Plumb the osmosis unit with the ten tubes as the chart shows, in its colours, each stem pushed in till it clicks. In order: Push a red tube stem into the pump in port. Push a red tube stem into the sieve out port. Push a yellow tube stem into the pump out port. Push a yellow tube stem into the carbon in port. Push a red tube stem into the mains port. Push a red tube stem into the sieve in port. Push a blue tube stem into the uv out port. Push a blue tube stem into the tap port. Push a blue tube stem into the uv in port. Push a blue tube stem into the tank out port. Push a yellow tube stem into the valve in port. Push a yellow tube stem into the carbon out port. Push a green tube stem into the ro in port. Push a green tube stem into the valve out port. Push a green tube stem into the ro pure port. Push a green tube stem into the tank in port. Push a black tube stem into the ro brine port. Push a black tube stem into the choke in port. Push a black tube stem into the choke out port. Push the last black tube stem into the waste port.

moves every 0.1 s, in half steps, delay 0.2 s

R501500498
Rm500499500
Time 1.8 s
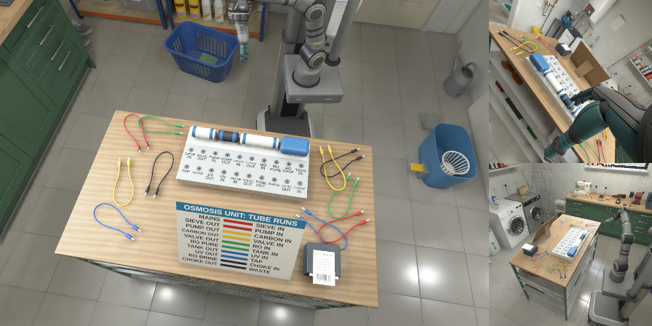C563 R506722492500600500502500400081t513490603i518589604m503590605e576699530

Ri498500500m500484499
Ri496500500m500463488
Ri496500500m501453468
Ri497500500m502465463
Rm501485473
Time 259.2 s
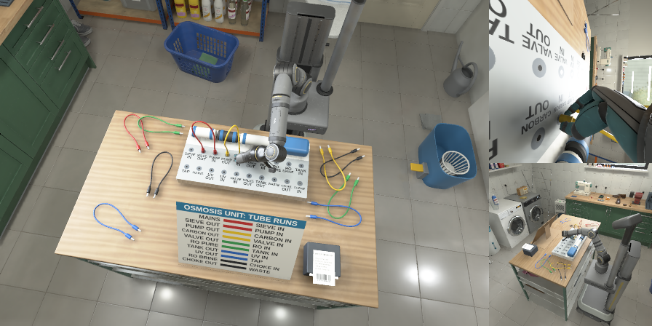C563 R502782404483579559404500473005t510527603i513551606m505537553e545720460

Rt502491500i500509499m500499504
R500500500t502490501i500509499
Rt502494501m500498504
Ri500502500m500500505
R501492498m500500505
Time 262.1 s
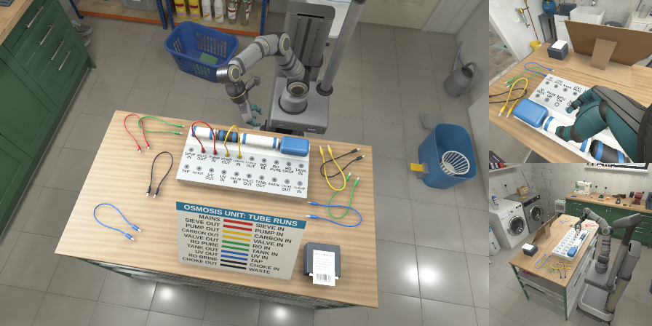C563 R521737422567572518490532406018t512518605i513560605m505536562e541710499

R468504501455520483500
R467478484469516491500
R472466475483510495500
R479472479
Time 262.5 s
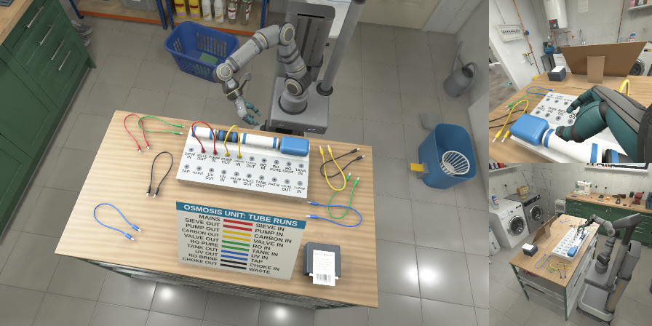C563 R517742424577562489482504402018t512518605i513560605m505536562e542711508

R487484486
hold
hold
hold
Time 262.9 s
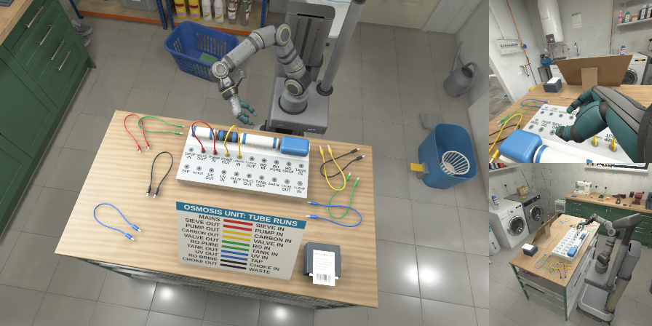C563 R514737421578560484479500402018t512518605i513560605m505536562e539713507

hold
B500495500
B500487500
B500477501
B500467501
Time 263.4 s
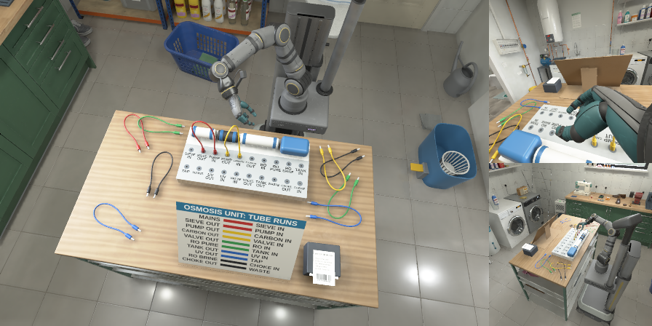C563 R513737421578561483479500402018t512518605i513560605m505536562e537713507

B500458501
B500449501
B500442501
R498500499 B499436501
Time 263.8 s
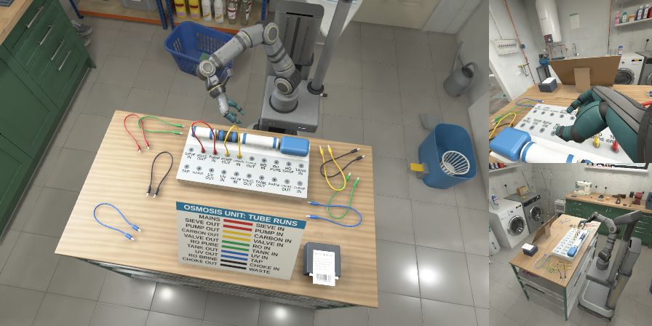C563 R497737423578561484479500402018t512518605i513560605m505536562e522713510

B499431501
B500427502
B500424502
B500423502
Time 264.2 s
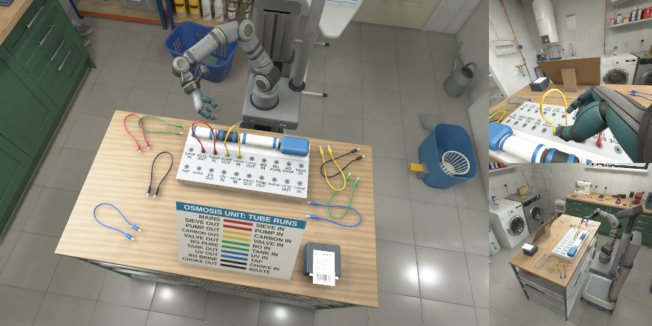C563 R471737428578561484480500402018t512518605i513560605m505536562e496712514

B500424501
B500426501
B500429502
B499433502
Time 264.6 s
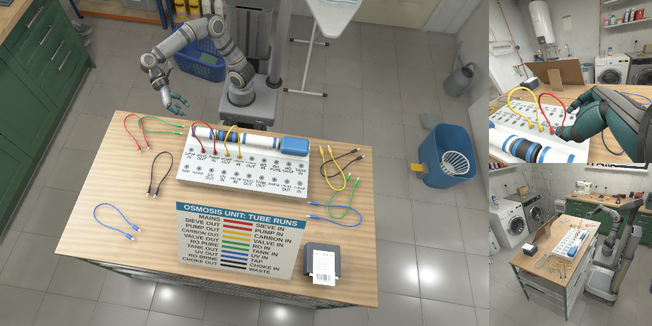C563 R442737432578560484480500402018t512518605i513560605m505536562e466712519

B500439501
B500446501
B500454501
B499463501
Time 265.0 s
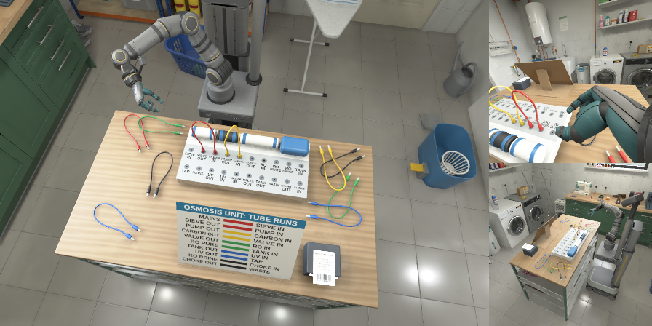C563 R417737436578560484480500402018t512518605i513560605m505536562e441712523

B500473500
B500482500
hold
hold
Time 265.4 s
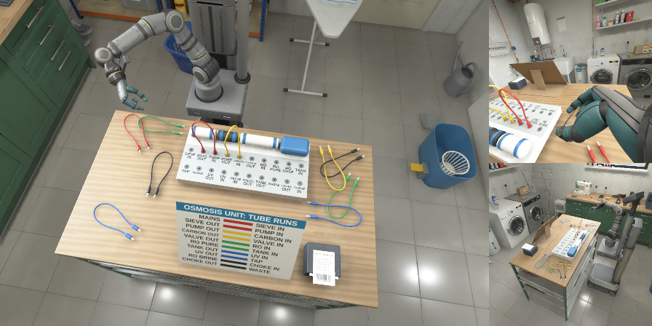C563 R405737438578560485481500402018t512518605i513560605m505536562e430712525

hold
hold
hold
R495518495504498501500
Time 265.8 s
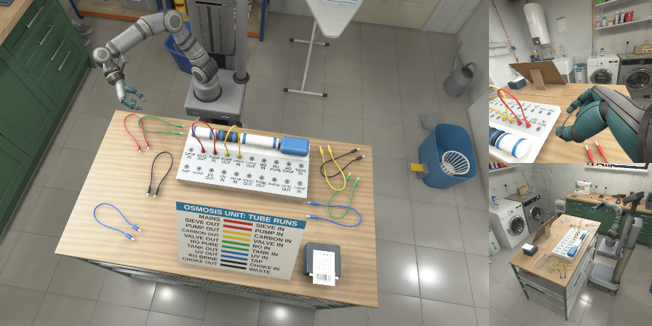C563 R405737438578560485481500402018t512518605i513560605m505536562e429712525

R494538490510498501500
R495564495526494503500
R502576507540494505500
R521576537542494506500
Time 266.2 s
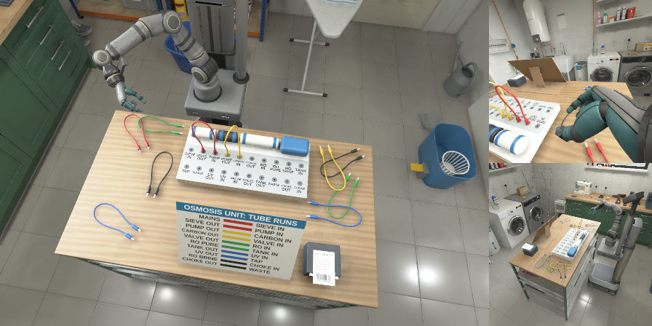C563 R405743437578561489482506402018t512518605i513560605m505536562e427714523

R538568565532496505500
R544570579508500500500
R539582574488502499500
R525600553466504496500e513506556
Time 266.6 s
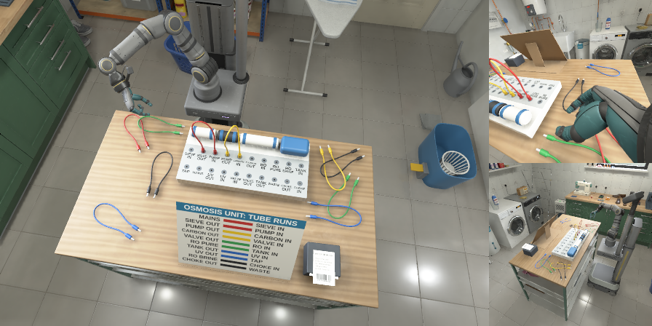C563 R410756447577564504484524404018t512518605i513560605m505536562e434710523

R514608531455506496500e469532572
R515602515462506495500e452540565
R521588506480504498500e462530539
R523568500
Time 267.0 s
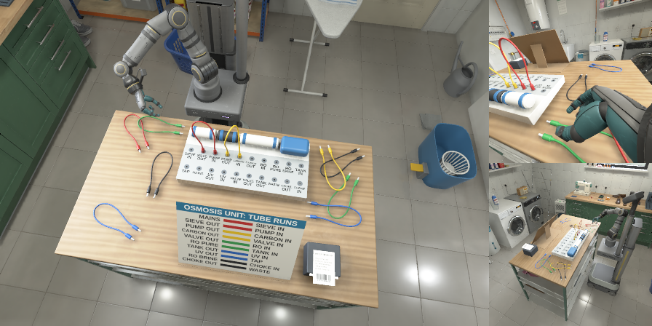C563 R413774454578561487481503402018t512518605i513560605m505536562e432713533

R517550499
R509530498
hold
hold
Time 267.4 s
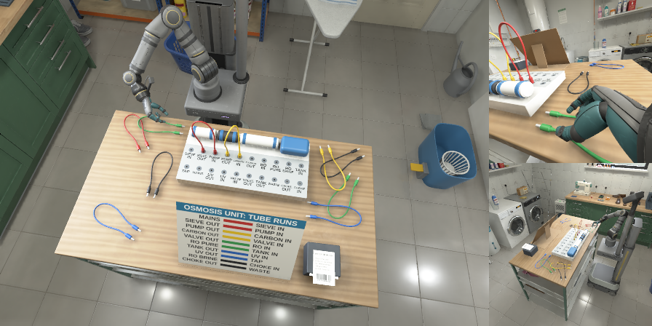C563 R417784454578560484481500402018t512518605i513560605m505536562e428716536

hold
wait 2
R530512490499498498500
R559526483499496498500
R568536482
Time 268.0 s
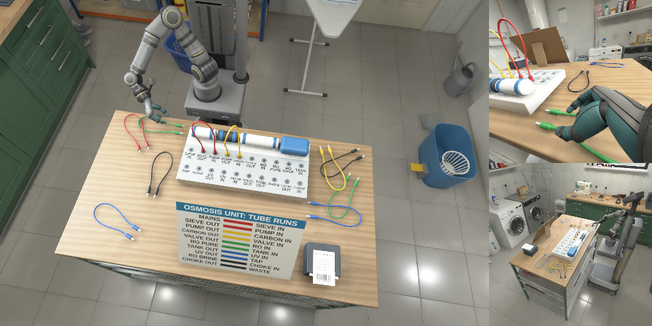C563 R417784454578560485480500402018t512518605i513560605m505536562e428716536

R553538488
R531534492
R518528495
R507522496
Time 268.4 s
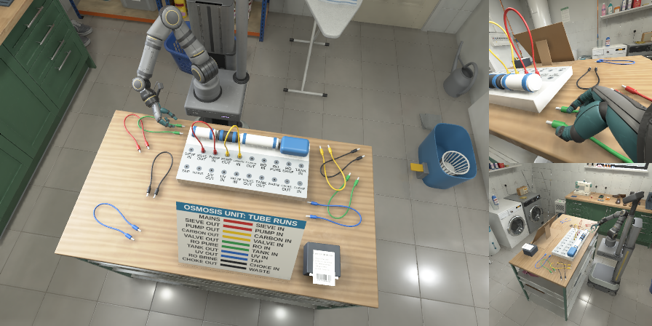C563 R428790452579559486482500402018t512518605i513560605m505536562e427717536

R502516499
R500510500
R501506498500500500500
R501504498
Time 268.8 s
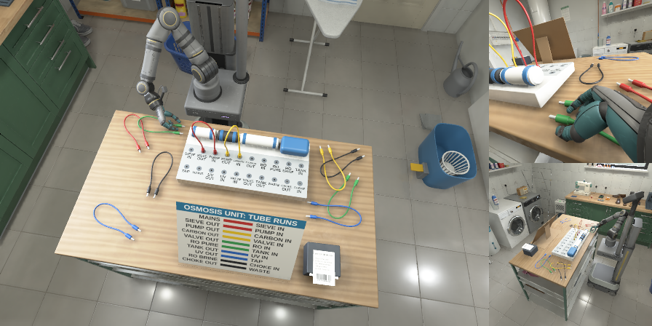C563 R429794451579559485482500402017t514518605i513560605m505536562e425718536

hold
Ri499500500
Rt498503500i499498500
Rt498505500i499495500
hold
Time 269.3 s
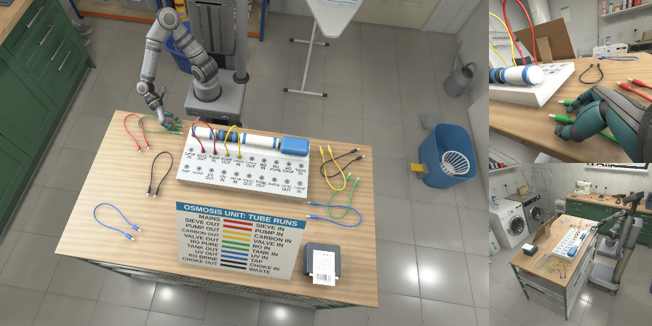C563 R429794451579559485482499402017t514519605i513560605m505537563e424719536

Rt498505500i499494500
Rt499505500i500493500
Rt499505500i500492500
Rt499505500i500491499
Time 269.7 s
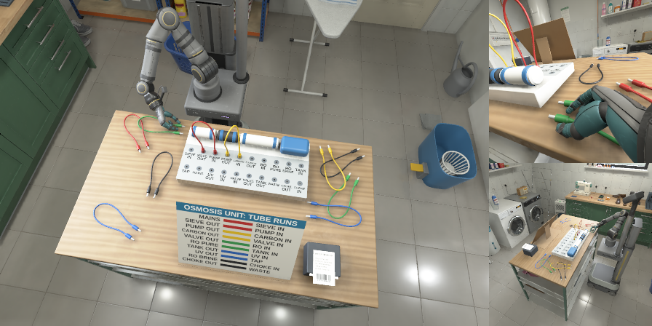C563 R429794451579559485482499402011t514524605i513558606m505537563e424719536

Rt499506500i500489499
Rt498506500i500489499
Rt498506499
Rt499509497i501488496m500500499
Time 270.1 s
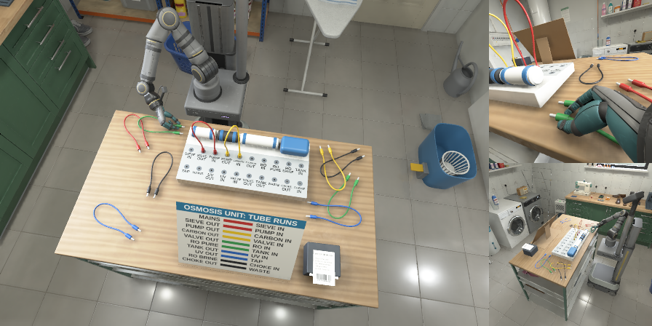C563 R429794451579559485482499402004t514528605i514552607m505537563e424719536

Rt500517493i503480491m500500497
Rt501524489i504473487
Ri504475488m500500497
Rt501523490m500500497
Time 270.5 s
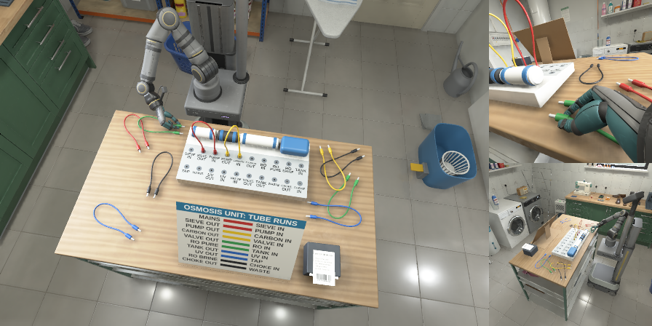C563 R429794451579559485482499402001t515529605i514550606m505537560e424719536

hold
Rm500500497
hold
R500500500
R499482498m500500498
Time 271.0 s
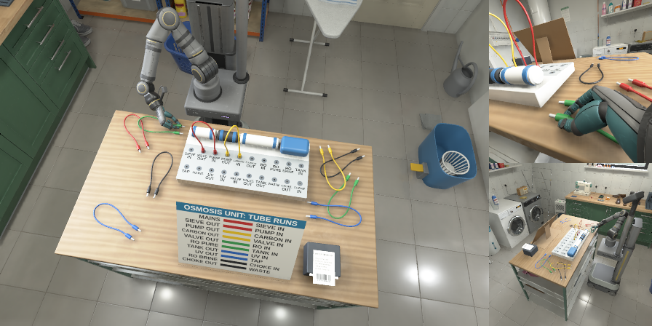C563 R429794451579559485482499402001t514529605i514550606m505537556e424719536

R499458498
R494424492502500494500t501520492i504479491m500500498
R486408484499502487500t501518493i503481492m500501498
R461420470496506476500t501520492i504479491
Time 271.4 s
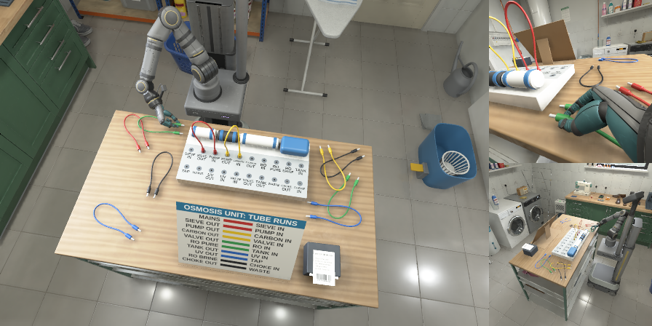C563 R429788451579559485482500402001t514529605i513549606m505537554e429715536

R432450460495510465500t502522490i503477489
R408494457496512463500t505523490i499476488
R399520459497514466500t507523490
R411498462497514472500i505477489
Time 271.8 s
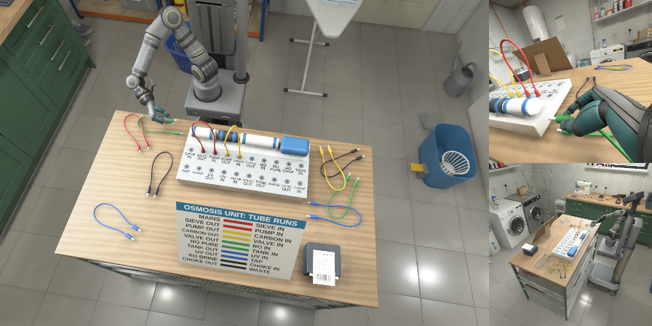C563 R419777445588544481478501403002t511529605i513549606m505538553e423718533

R427452465498516477500
R450406471497516480500
R465388476498516485500
R477380479498516487500
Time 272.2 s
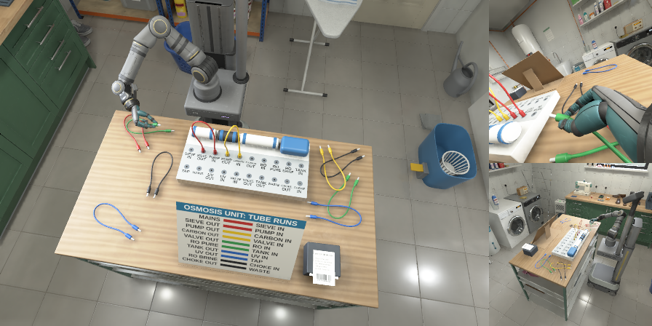C563 R406771439591530473470504405002t514529605i513549606m505538553e415724530

R481378478497516489500
R487376480496518493500e547464497
R488376482498518493500
R492374483499518496500
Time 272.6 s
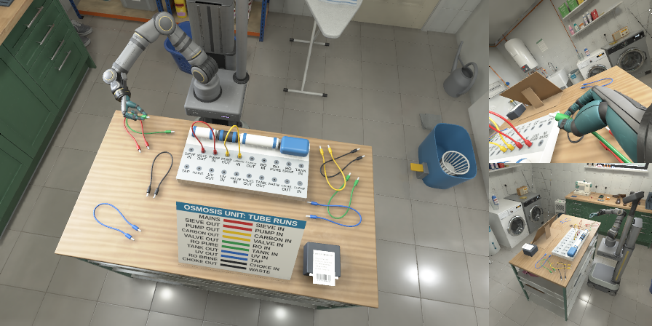C563 R402749435590523463461505408002t514529605i513549606m505538553e422718529

R492374483499518498500
R492374483498520499500
R492376483498520501500
R490374483498520501500
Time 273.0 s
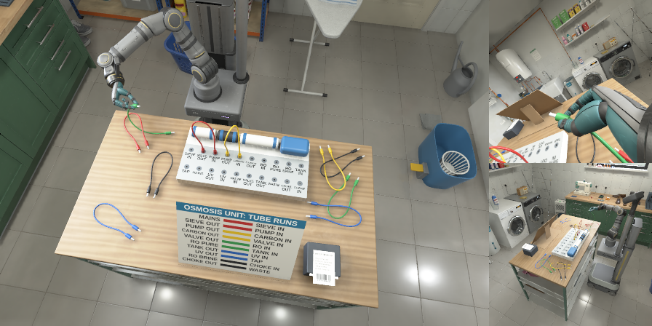C563 R400727432586522453451506413002t514529605i513549606m505538553e432711527

R490374483497520503500
R486374484497522503500
R482378482496522505500
R477392485496520505500
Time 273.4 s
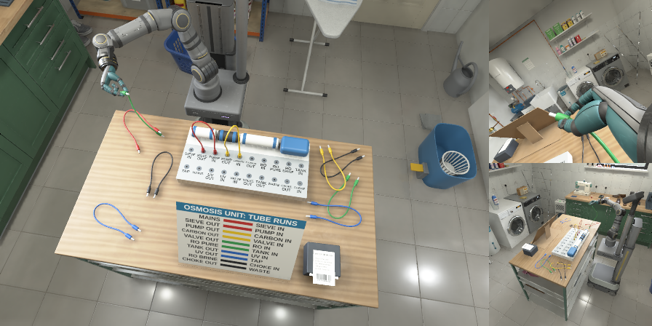C563 R398705429578523443440504420002t515529605i513549606m505538553e439708522

R472412488497516503500
R467444491498512501500
R467470493499510502500
R474490495
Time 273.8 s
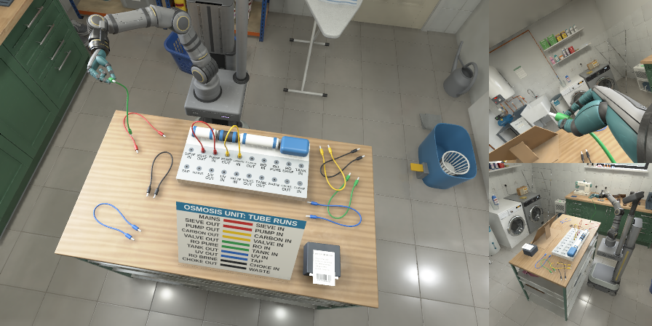C563 R393688427572524435432501426002t515529605i513549606m505538553e437708519

Rt501517493i503484493
Rt500512496i502489496
hold
hold
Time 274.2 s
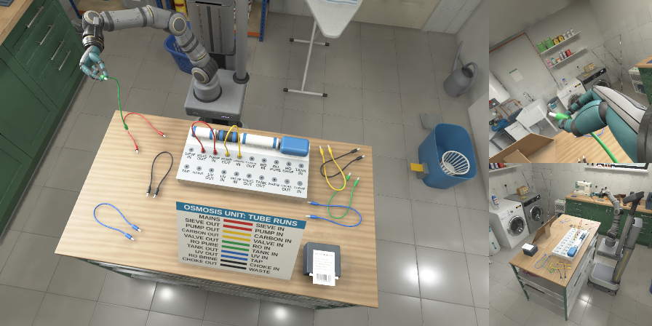C563 R390687426570525433430501428002t514529605i513549606m505538553e434709518

hold
hold
hold
hold
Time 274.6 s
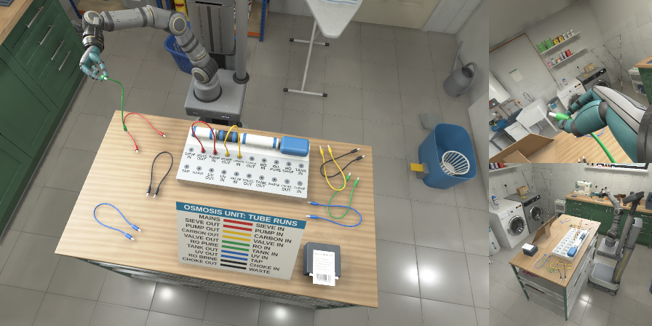C563 R390687426570525433430501428003t514528605i513550606m505538553e434709518

hold
hold
hold
hold
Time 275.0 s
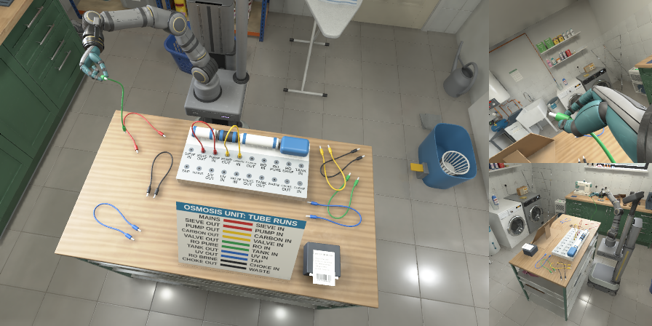C563 R390687426570525433430501428003t514528605i513550606m505538553e434709518

hold
hold
hold
hold
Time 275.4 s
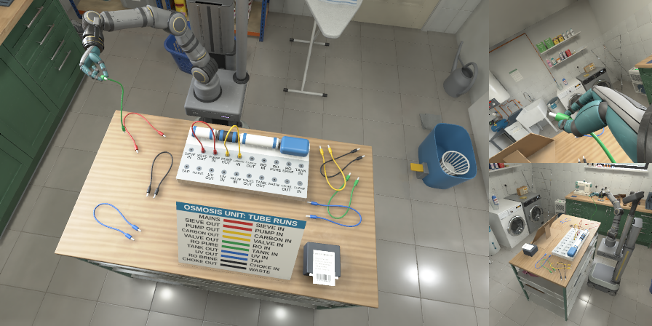C563 R390687426570525433430501428003t514528605i513550606m505538553e434709518

hold
hold
hold
hold
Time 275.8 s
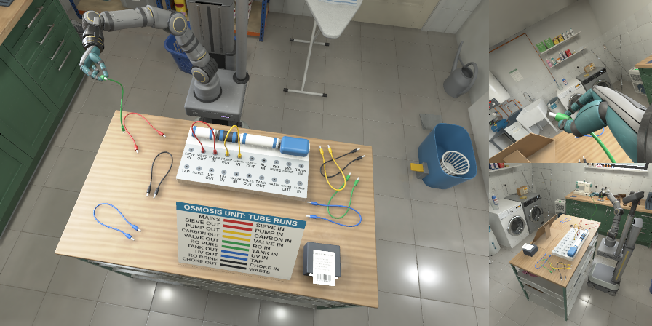C563 R390687426570525433430501428003t514528605i513550606m505538553e434709518

hold
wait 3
R498498479500502500500
R496498457498504499500
R492498425498512499500
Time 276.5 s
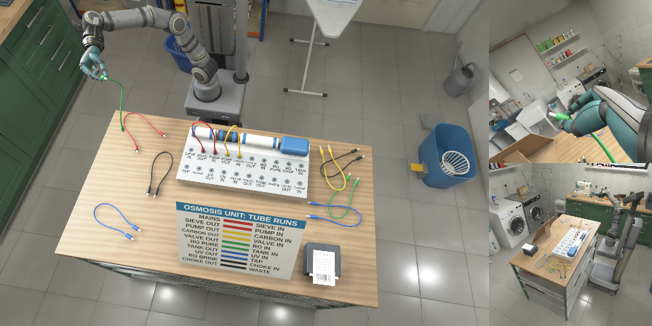C563 R390687426569525432430501428003t514528605i513550606m505538553e434709518

R489498406498520499500
R491496392496530499500t501515495i502486495
R490496387496538499500t502517494i503484494
R491496385494544498500t502520493i503482493
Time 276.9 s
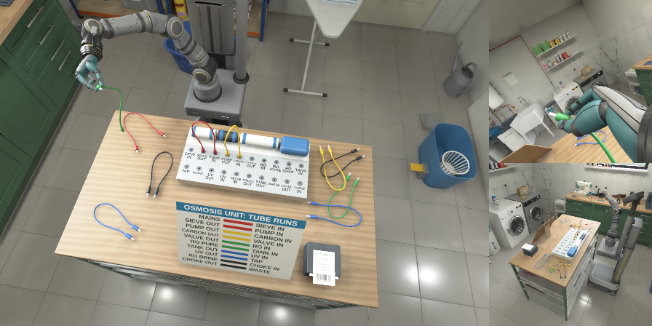C563 R388687411563524426424500435003t514528605i513550606m505538553e431711511

R491496385494546498500t502522491i503480491
R492498383494546498500t502523490i504478490
R493502386494542498500t502524489i504476489
R493518392494534498500
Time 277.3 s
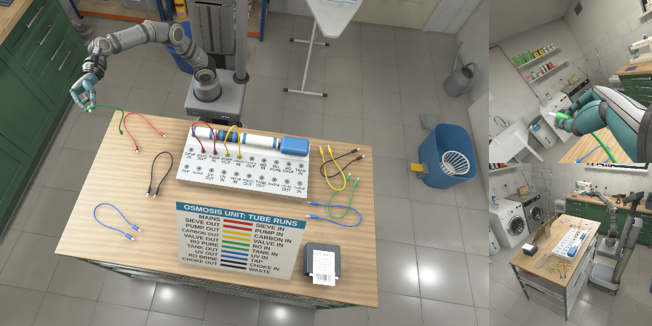C563 R386687390542521412410500457002t513530604i516550606m505538553e433711501

R492542402496524499500t505523490
R494572427
R495596453499506502500
R498610479505498505500t504520492i503479491
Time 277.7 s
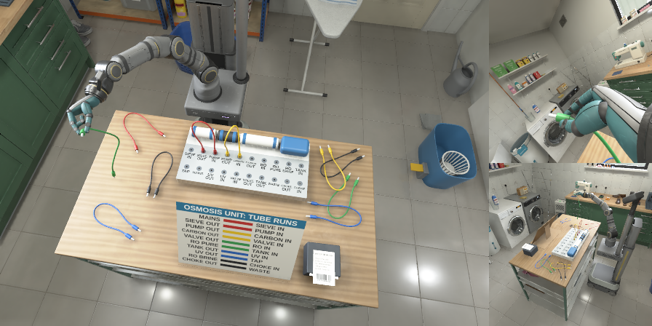C563 R385693372528519406404500472001t513530604i514550606m505538553e433716488

R498614493512490508500t503518493i503482493
R497616497518484509500t503520491i503479491
R496614499522480510500t503518493i501481492
R499612498523478513500t502511496i498487495
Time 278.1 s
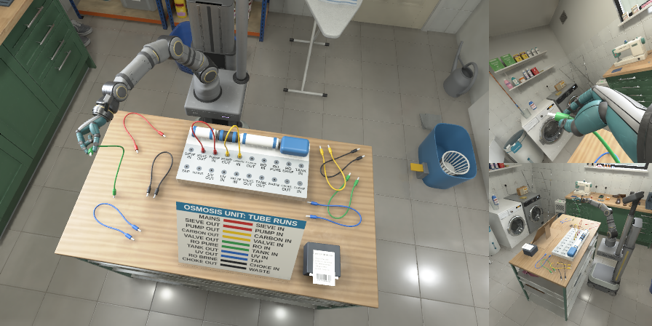C563 R384713370531525408405498468001t514530604i517550606m505538553e430716491

R501612498523478513500t503511496i501488496e447532510
R501614498523478513500e448536506
R501614498521478512500t501512496i502489496e454538501
R502612499523478515500e462538495
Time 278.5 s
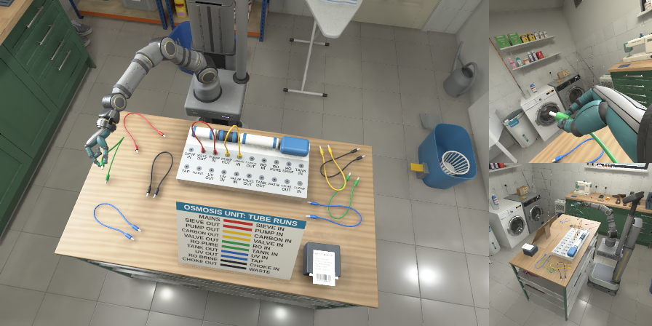C563 R385734370539540417411496455002t516529604i513550606m505538553e422721493

R503614497523478515500e465538490
R503612497523478513500
R503614497523478513500
R503614497523478513500t499512496i502488496
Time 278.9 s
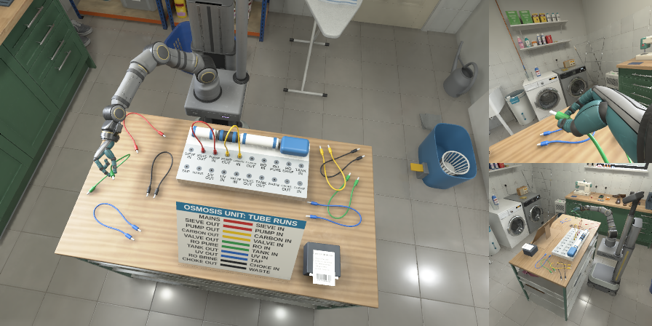C563 R385754370546554430418496443002t516529604i513550606m505538553e415728491

R503614497523480513500t499513496i502487496
R504614495521480512500
R504612495520482512500t500512496i502488496
R505598495514488508500i502487496
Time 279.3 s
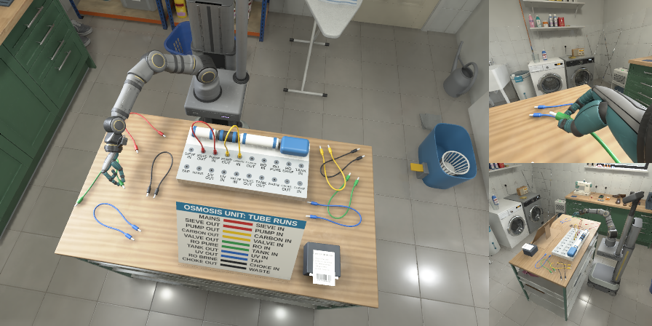C563 R386775370549567444426498433002t514529604i513550606m505538553e411735487

R504578495507494504500
R505558497
R502542499
R502524499
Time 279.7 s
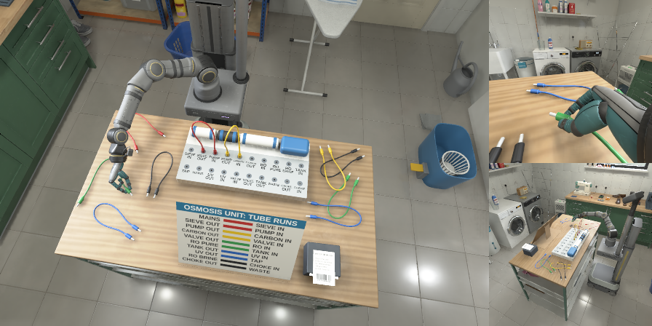C563 R387791369550572451430500428002t514529604i513550606m505538553e409742483

hold
hold
hold
hold
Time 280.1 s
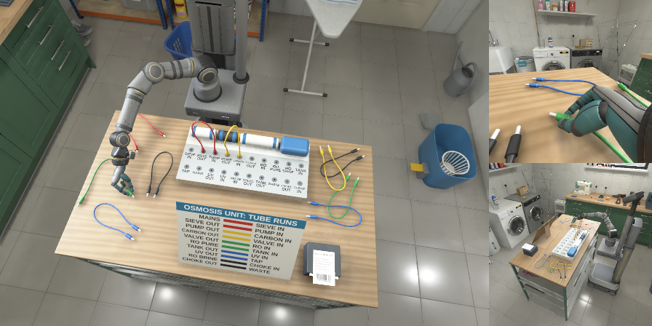C563 R387794369550572451430500428002t514529604i513550606m505538553e408743483

hold
R500500500t500506498i501493498
Rt501500500i500499500
Rt500499500i500501500
Rt500499500i500502500
Rt500498500i500502500
Rt500498500i500503500
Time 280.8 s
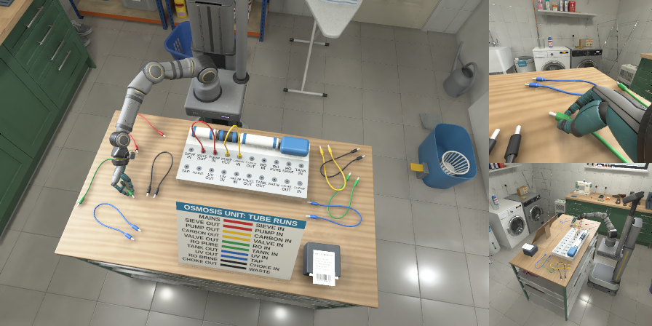C563 R387794369550572451430500428005t514527605i513552606m505538553e408743483

Rt499492500i499508499m500499504
Rt499492500i500508499m500499503
Ri500505499m500499506
Rt499497500m500500504
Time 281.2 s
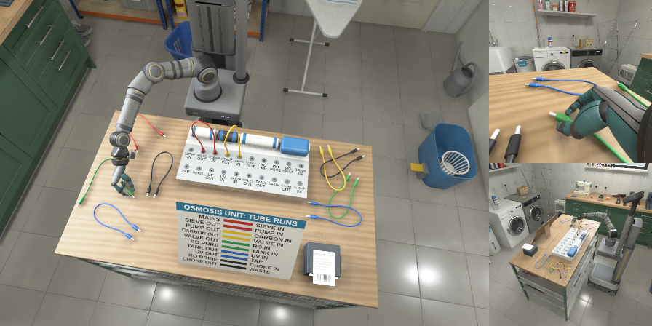C563 R387794369550572451430500428014t514521605i512559606m505537555e408743483

Rm500500505
Rm500500504
R497492503m500500502
R494482507m500500501
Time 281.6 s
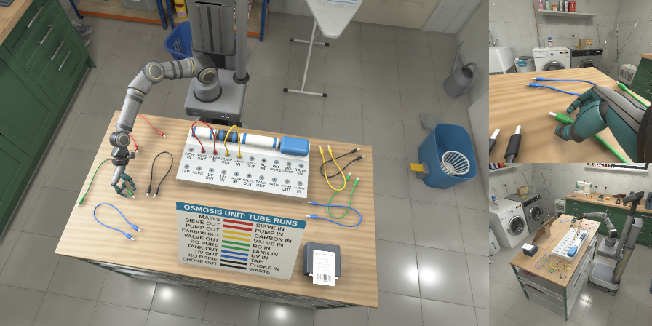C563 R387794369550572451430500428018t513518605i513561605m505536561e408743483

R488470511502500501500
R484460514505502504500
R482454518517508507500
R485452523532516511500
